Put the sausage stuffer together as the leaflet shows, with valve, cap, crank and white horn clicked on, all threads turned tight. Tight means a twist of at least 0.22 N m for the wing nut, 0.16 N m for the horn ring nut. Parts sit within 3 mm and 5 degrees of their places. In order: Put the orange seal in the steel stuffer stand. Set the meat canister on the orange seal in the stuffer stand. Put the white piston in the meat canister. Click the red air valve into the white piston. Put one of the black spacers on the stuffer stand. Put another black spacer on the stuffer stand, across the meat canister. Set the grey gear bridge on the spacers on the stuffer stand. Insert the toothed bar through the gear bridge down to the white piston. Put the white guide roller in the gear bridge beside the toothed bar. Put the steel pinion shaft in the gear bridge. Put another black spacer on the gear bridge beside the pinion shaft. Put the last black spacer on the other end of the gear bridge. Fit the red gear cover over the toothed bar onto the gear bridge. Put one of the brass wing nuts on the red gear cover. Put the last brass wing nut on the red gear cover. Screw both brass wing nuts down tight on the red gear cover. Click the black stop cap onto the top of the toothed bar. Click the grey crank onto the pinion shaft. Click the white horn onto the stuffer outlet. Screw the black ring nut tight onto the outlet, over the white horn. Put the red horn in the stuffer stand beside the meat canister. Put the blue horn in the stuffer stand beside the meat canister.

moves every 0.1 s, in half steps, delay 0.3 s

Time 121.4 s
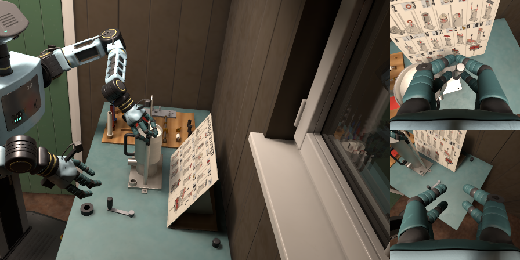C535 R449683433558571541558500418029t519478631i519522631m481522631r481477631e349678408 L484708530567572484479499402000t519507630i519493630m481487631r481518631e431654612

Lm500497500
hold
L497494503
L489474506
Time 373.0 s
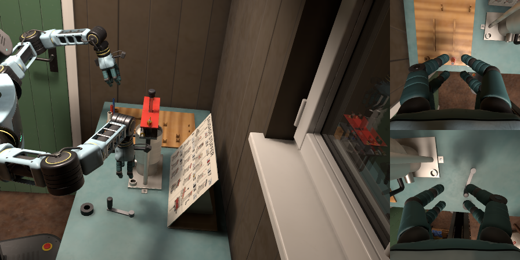C535 R466731498501599511501511401038t519473631i519527631m481527631r481473631e436667422 L433703619534594503508500400020t519518631i519482631m481482631r481518631e341673629

R514572472497512514500
hold
hold
R499502499
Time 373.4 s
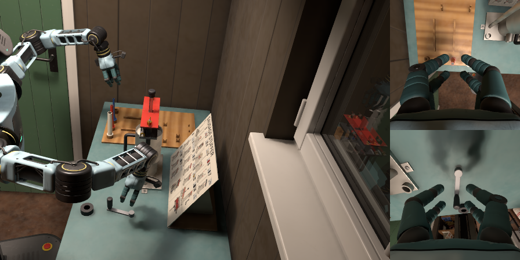C535 R471753489477597506482501402038t519473631i519527631m481527631r481473631e441678426 L433703619534594503508500400020t519518631i519482631m481482631r481518631e341673629

R499500499499500499500
hold
hold
R493520501e504504510
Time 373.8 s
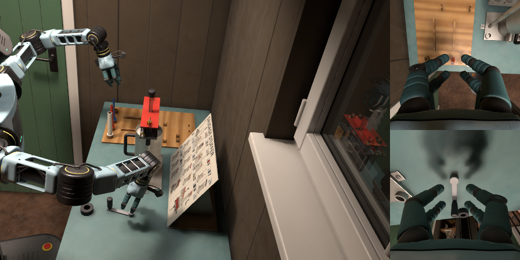C535 R472758487474597506479500402038t519473631i519527631m481527631r481473631e441680427 L433703619534594503508500400020t519518631i519482631m481482631r481518631e341673629

R487540504e506508514
R483550506e507516515
R486548506
R487542504
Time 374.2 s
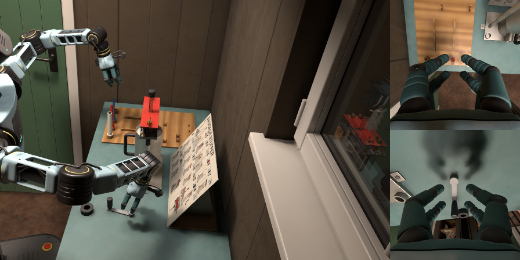C535 R472759487475597505479500402038t519473631i519527631m481527631r481473631e441680427 L433703619534594503508500400020t519518631i519482631m481482631r481518631e341673629

R489536500
R492524500
hold
hold
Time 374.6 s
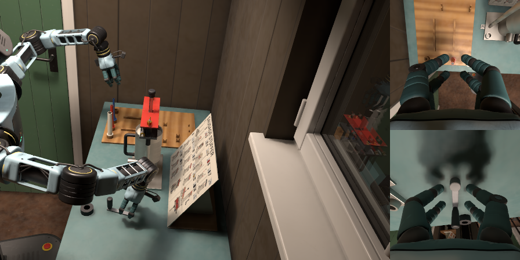C535 R470767489474597505479499402038t519473631i519527631m481527631r481473631e442683429 L433703619534594503508500400020t519518631i519482631m481482631r481518631e341674629

hold
Rt500505500i500495500m500496500r500505500
hold
R497504497m500496500r500505500
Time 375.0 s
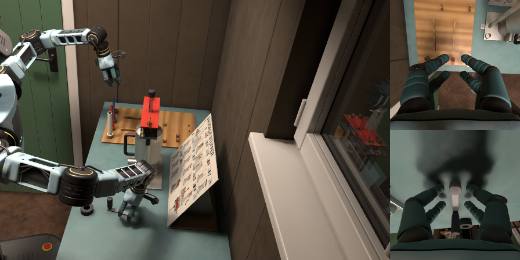C535 R469770489475597505479500402038t519473631i519527631m481527631r481473631e442684429 L433703619534594503508500400020t519518631i519482631m481482631r481518631e341674629

Rt500505500i500495500m500496500r500505500
Rt500505500i500495500m500496500r500505500
Rm500496500r500505500
R499504499t500505500i500495500m500496500r500505500
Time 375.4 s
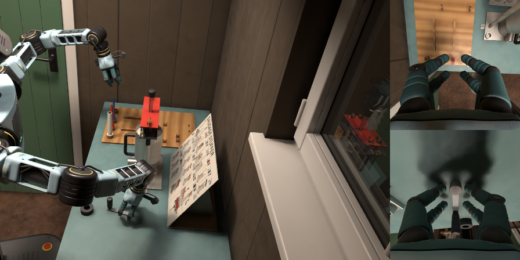C535 R469770489475597505479500402031t519477631i519524631m481523631r481478631e442684429 L433703619534594503508500400020t519518631i519482631m481482631r481518631e341674629

Rt500505500i500495500m500496500r500505500
Rt500505500i500495500m500496500r500505500
Rt500505500i500494500m500496500r500505500
Rt500501500i500497500m500496500r500505500
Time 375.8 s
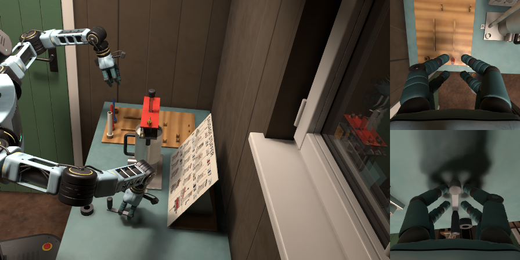C535 R469770489475597505479500402024t518482631i519521631m481519631r481483631e442684429 L432703619534594503508500400020t519518631i519482631m481482631r481518631e341674629

Ri500499499m500496500r500505500
Rm500501500r500505500
Rr500505500
Rr500505500
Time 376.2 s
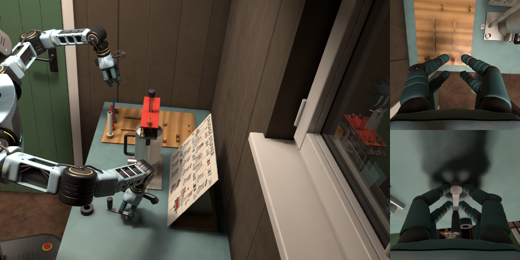C535 R469770489475597505479500402020t518484631i519520632m481514631r481489631e442684429 L432703619534594503508500400020t519518631i519482631m481482631r481518631e341674629

Rt500505499i500492498m500492498r500506497
Rt500513495i500479492m500479491r500517490
Rt500521490i500468484m500469483r500526481
R497498497t500522488i500467482m500471482r500526481
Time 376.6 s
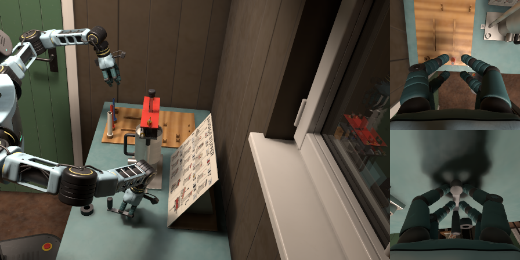C535 R469770489475597505479500402020t518485631i519521631m481515631r481494631e442684429 L433703619534594503508500400020t519518631i519482631m481482631r481518631e341674629

R497486497t500522489i500468483
R497472497
R499456499t500520490
R499456499
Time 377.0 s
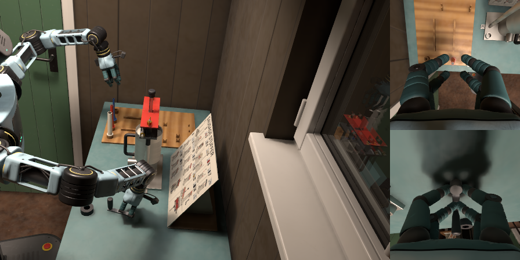C535 R469770489475597505479500402014t518488630i519517630m481508629r481498628e442684429 L433703619534594503508500400020t519518631i519482631m481482631r481518631e341674629

R499470499
hold
hold
R499498499
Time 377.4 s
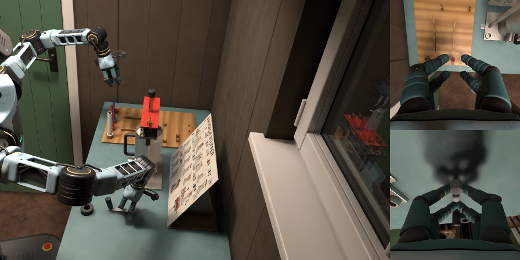C535 R469764489475597505479500402014t518488630i519517630m481508629r481498628e442682428 L433703619534594503508500400020t519518631i519482631m481482631r481518631e341674629

hold
hold
hold
R499514499
R499528499
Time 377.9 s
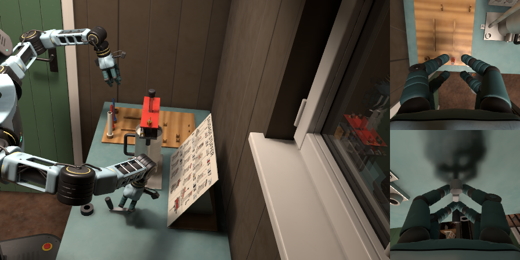C535 R469763489475597505479500402013t518488629i519517630m481508629r481498628e442681427 L433703619534594503508500400020t519518631i519482631m481482631r481518631e341674629

R499538499
R499538499
R499528499
hold
hold
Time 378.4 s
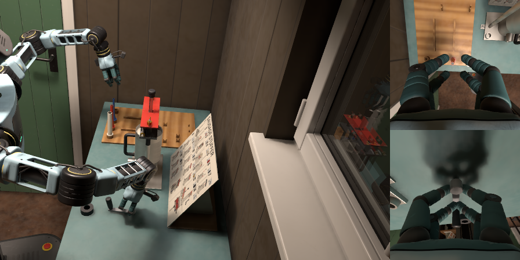C535 R469767489475597505479500402013t518488629i519517630m481508629r481498628e442683428 L433703619534594503508500400020t519518631i519482631m481482631r481518631e341674629

hold
hold
hold
hold
